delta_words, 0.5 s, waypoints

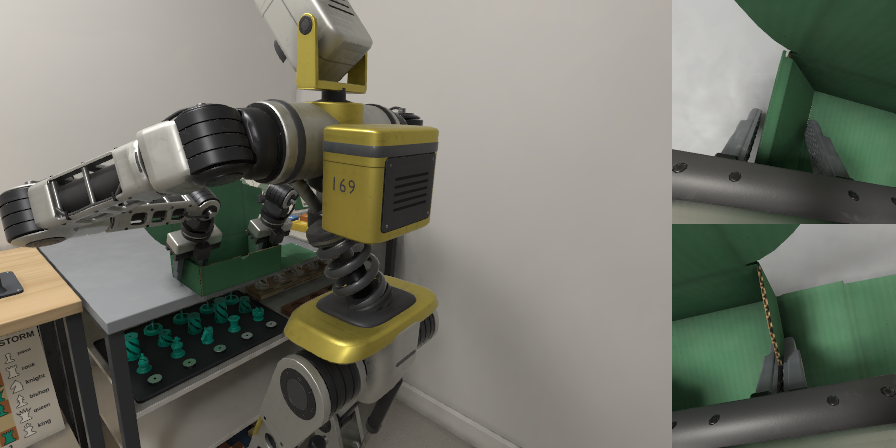R -197 395 1001, -31 90 30, 69 0 73, 2. L -345 383 860, -32 89 34, 67 -4 74, 51. Base. Camera 1217, 1 29 96, 100 -3 0

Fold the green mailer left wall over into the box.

R right 1 down 5 near 1 ccw 1 close 2 L left 3 down 3 away 3 tipnear 1 tipleft 2 close 1 B500500500
